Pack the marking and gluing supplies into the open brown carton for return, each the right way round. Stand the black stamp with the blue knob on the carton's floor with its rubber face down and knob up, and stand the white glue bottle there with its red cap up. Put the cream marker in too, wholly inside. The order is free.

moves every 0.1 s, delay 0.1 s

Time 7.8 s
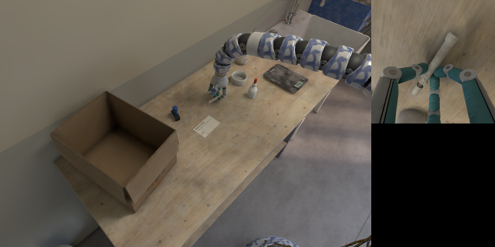C551 R547735490501600500440501580010t500482645i507507641m492508642e595636453

R499492498
Rt500509497i497495499m502495499
Rt500507498i500496500m500496500
R500499498t500507497
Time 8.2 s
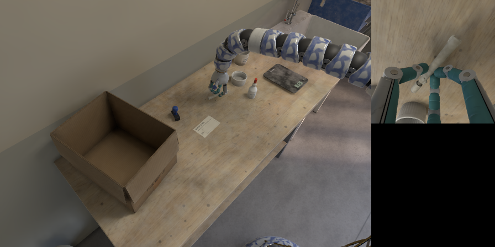C551 R547731490500600500440501580008t500483646i506507642m493507642e596634453

hold
Rt500509497i498495499m502495499
R500498498
R500498497
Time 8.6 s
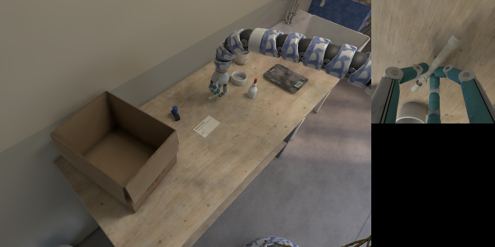C551 R547731490500600499440501580009t500482646i506507643m493507643e596634453

hold
hold
hold
R493493494499500500500
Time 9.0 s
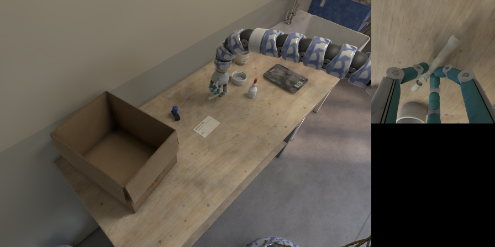C551 R547731489500600499440501580008t500483647i506507643m493507643e596633453

R485487489498501500500
R474480483496502500500
R467475478495502500500
R461470473494502499500
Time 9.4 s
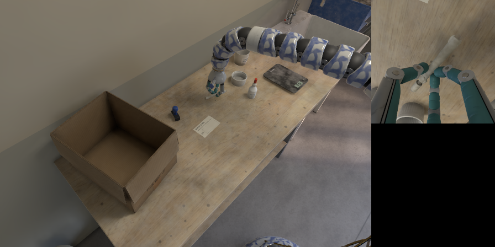C551 R541727486500600497441503581008t500483647i506507643m493507643e593633452

R457465470493503499500
R453461467493503499500t500511495i496494497m504494497
R453461465493503499500t500512495i495493496m505494496
R453462463494503500500t500513494i493493495m507493495
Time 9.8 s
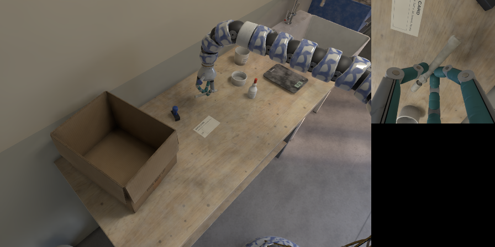C551 R525714474501599488444511582008t500483647i506507643m494507643e580630449

R453462462494503501500
R456462461494503501500
R455461460494503501500t500511495i496494496m504494497
R457461458495503501500t500512494i494493495m506493495
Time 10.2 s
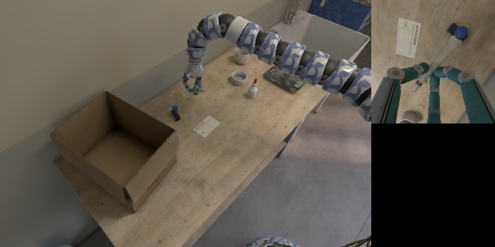C551 R509701462499598481447516583008t500483647i506507643m494507643e568626444

R458462457495503502500t500509496i498495498m502496498
R459461456496503503500
R461461454496503503500
R462461453497503504500
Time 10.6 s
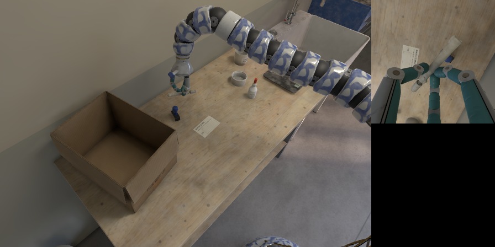C551 R497690449497597477449519584008t500483647i506508643m494507643e560621439

R463462451497503504500
R465463449497502505500
R466465447497502505500e483480476
R468468445498502505500
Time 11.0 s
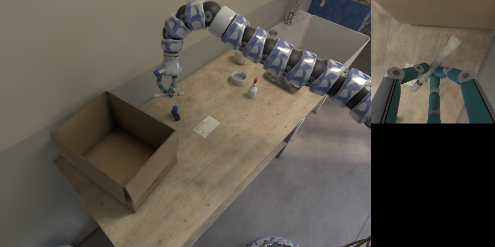C551 R484677433491596474451519585008t500483647i506508643m494507643e553615432

R470470443498503505500
R471473441498503504500
R472477440499503504500
R471485436500503503500
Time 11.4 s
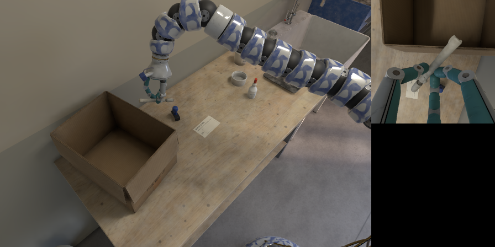C551 R473667415485595472453518586008t500483647i506508643m494507643e548609423

R471493436501503502500
R471506438502503501500
R472521442503503499500
R477538451505502498500t500510495i496494497m504494497
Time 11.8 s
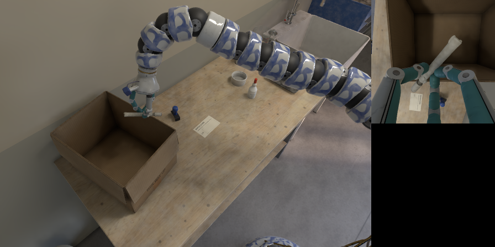C551 R462667392483595474456516588008t500483647i506508643m494507643e540605406

R481552461507502496500t500511495i495493496m505494496
R487561473508501495500t500513494i493492495m507493495
R491565481509501495500
R495568489509501495500t500514494i492491495m508492495
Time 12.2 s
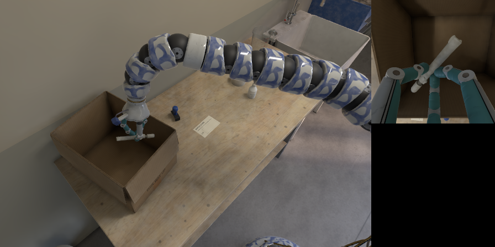C551 R457686381489598482458512590008t500484646i506508643m494507643e531608392

R499569494509501494500
R503568498509500494500i492491494
R505567500509500495500
R507564501508500496500
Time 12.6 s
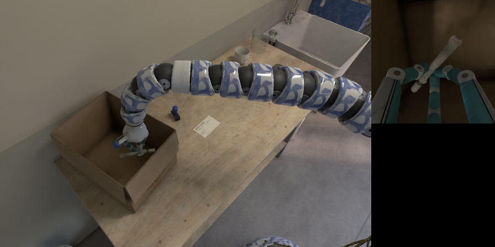C551 R456706380495599490459507591007t500484647i506507644m494507643e525616384

R507558502507500496500
R505550501506500497500
R503544500505500498500
R502538500
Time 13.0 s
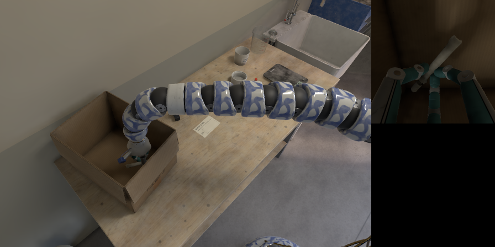C551 R458726380499600497459502591007t500484647i506507644m494507643e521630379

R502530500
R502524500501500500500
R501518499
R500510499
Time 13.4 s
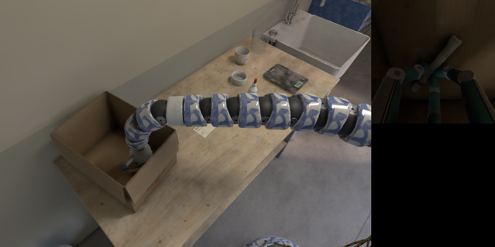C551 R459736380500600499459501591007t500484647i506507644m494507643e521641377

hold
hold
hold
Rt500510495i494493495m506494496
R501499499t500504499i498498499m502498499
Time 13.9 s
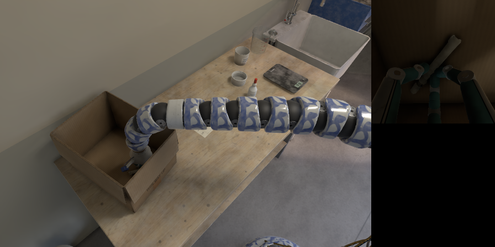C551 R458738380500600499459501591007t500484647i506508644m494507643e521644376

Rt500499500i501501500m499500500
Rt500497500i503502500m497502500
Rt500495499i504502500m495502500
Rt500483499i517508502m481509502
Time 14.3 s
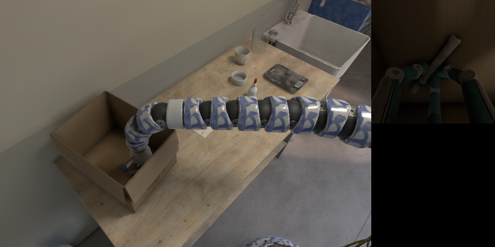C551 R459738380500600499459501591013t500480647i508509644m492509643e521644376

Ri518507502m477509502
Rt500490500i516506502m483507502
Rt500498500m492503501
Ri504501501
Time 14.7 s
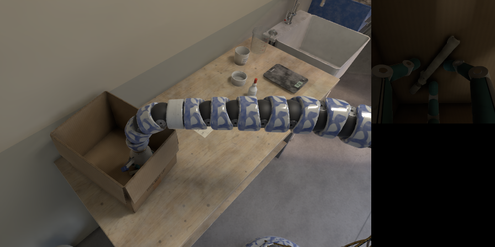C551 R459738380500600499459501591049t500466647i526516646m472517646e521644376

Rm499500501
Ri502500500
Ri501500500
hold
R501496499
R500486499500500499500
R499474499501500498500
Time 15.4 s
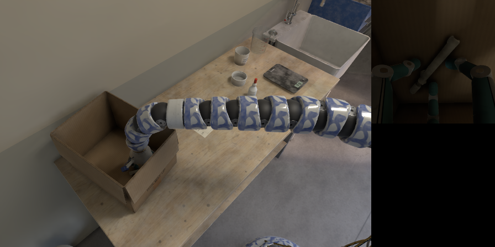C551 R459738380500600499459501591050t500467647i528516647m471517647e521644376

R496457499501499498500
R494445500501499498500
R491436501501499498500
R491434502502499498500
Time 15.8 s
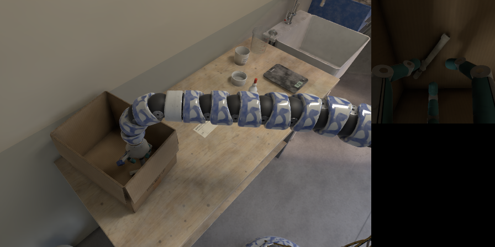C551 R456721381502600501458500591050t500467647i528516647m471517647e519633375

R493433503502499499500
R496431507502499500500
R499431513502500501500
R502433519
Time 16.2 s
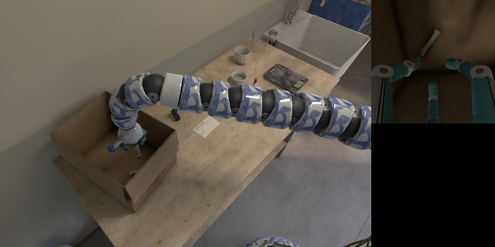C551 R453698384502600503457498590050t500467647i528516647m471517647e518619374

R507439527501500500500
R511443534501499500500
R516450544500499501500
R522460551
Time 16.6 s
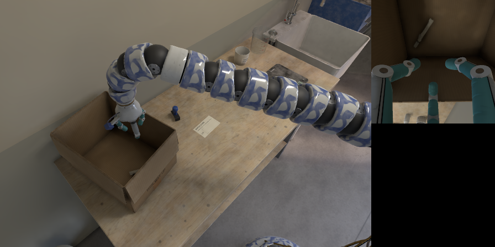C551 R456678394501600504457497590050t500467647i528516647m471517647e520605380

R527472557
R529481559499500500500
R530492560499500500500
R532500561
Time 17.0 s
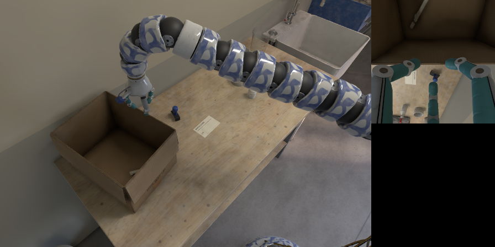C551 R463671411500600503457497590050t500467647i528516647m471517647e526602392

R533510559498500499500
R533515559
R534520556
R534526553499500500500
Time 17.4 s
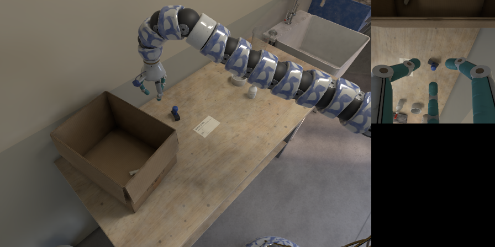C551 R474674432501600501457499590050t500467647i528516647m471517647e535610408

R531529549
R529532545e524526534
R524533536e523515531
R520531529e523499528
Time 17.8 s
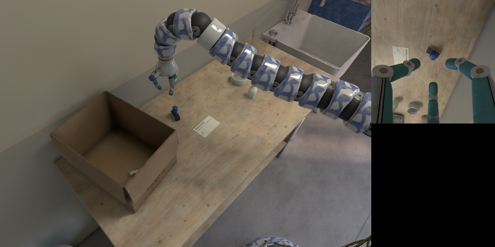C551 R485684449500600500457500590050t500467647i528516647m471517647e543621420

R516525521
R512520515
R508512507
R503505503
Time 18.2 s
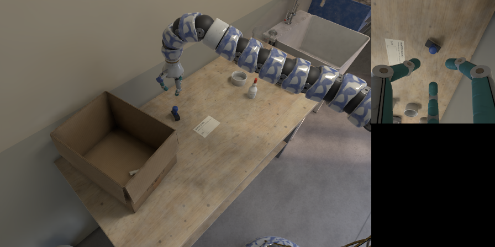C551 R490693456501600500457500590050t500467647i528516647m471517647e549622428

Re502475506
Re501472504
R500499498
R501499499500500500500
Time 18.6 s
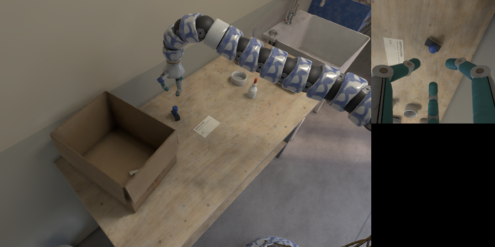C551 R490694457500600500457500590050t500467647i528516647m471517647e550622429

hold
hold
hold
hold
hold
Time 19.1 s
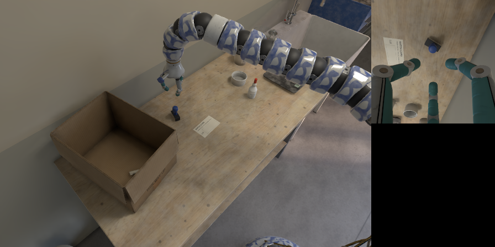C551 R490694457500600500457500590050t500467647i528516647m471517647e550616430

R501499498
hold
hold
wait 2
R500503498e500506501
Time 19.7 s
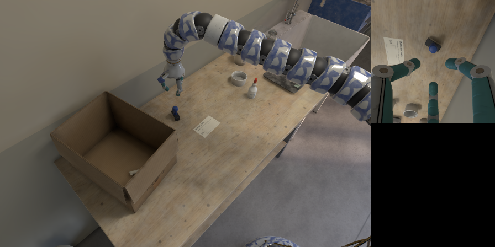C551 R490694457500600500457500590050t500467647i528516647m471517647e551616430

R500511498e499512500
R501521498e499522500
R500529499e499529501
R500533499e499533501
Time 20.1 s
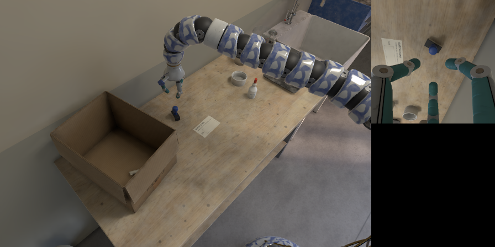C551 R490698457500600500457500590050t500467647i528516647m471517647e551620430

R500531499e498530500
R500529498e499529500
R501525498e499527500
R501520498e499524500
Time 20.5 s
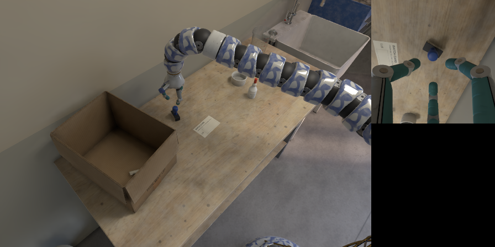C551 R490710457500600500457500590050t500467647i528516647m471517647e551633430

R501512498
hold
hold
hold
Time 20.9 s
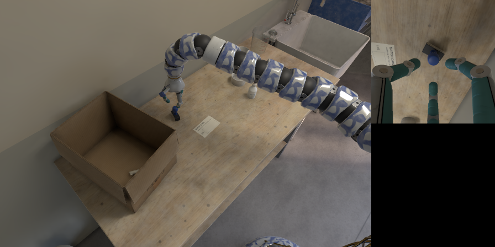C551 R491713457500600500457500590050t500467647i528516647m471517647e551636430

hold
R500508499
R500516499
R500525499
R500528499
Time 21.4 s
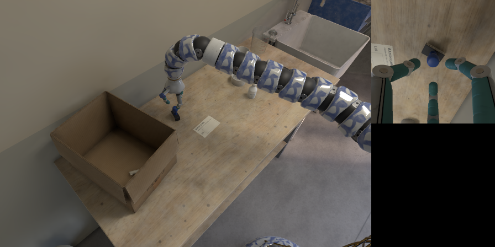C551 R490717457500600500457500590050t500467647i528516647m471517647e550638430

R500528499
R500524499500500501500
R499518499
R500512499
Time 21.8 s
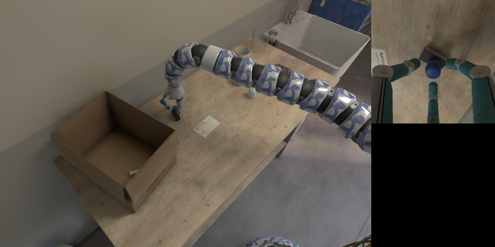C551 R490726457500600500457501590050t500467647i528516647m471517647e550643430

R500507499
hold
R500500498
hold
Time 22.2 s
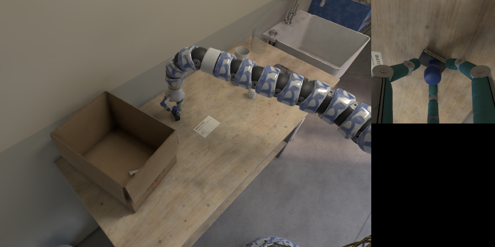C551 R490729457500600500457500590050t500467647i528516647m471517647e550645430

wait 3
R500498499
hold
hold
R500499499
hold
hold
Rt500505500i496498500m504497500
hold
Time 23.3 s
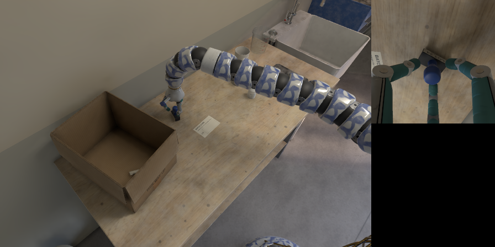C551 R490729457500600500457500590050t500467647i528516647m471517647e550645430

Rt500505500i496498500m504497500
Rt500505500i496497500m504498500
Rt500505500i496497500m504498500
Rt500505500i496497500m504498500
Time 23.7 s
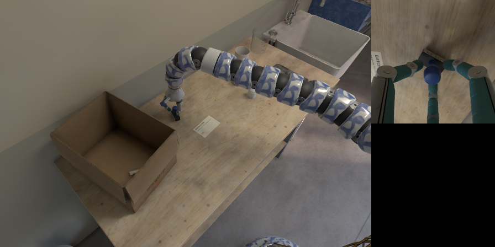C551 R490729457500600500457500590040t500473647i524514647m476514647e550645430

Rt500505500i496498500m504498500
Rt500505500i495498500m504498500
Rt500505500i495498500m504498500
Rt500505500i496498500m504497500
